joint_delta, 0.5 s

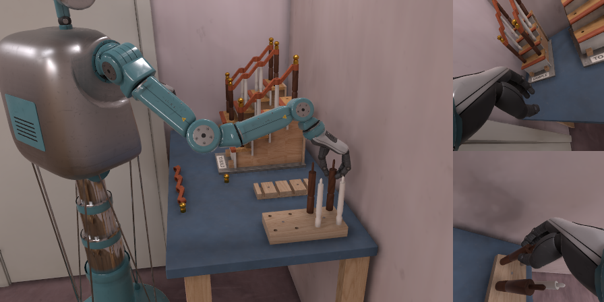R joints 14 45 33 70 10 -74 32, 349 -743 1037, 0 0 -100, 32 -95 0, 15, tips 16 31 124, 24 60 125, 6 61 125. L joints 30 14 -41 113 11 -88 32, 461 61 1061, 6 -2 -100, -96 26 -6, 25, tips 15 -27 124, 24 -66 125, 6 -67 125. Torso joints 471. Base. Camera -644 -1141 1597, 71 57 -42, 61 -79 -4

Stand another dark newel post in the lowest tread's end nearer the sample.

R510520505549511434492485t500510497i499495498m500496498 L500500500500500500500501t500500500i499500500m500500500 B500500500
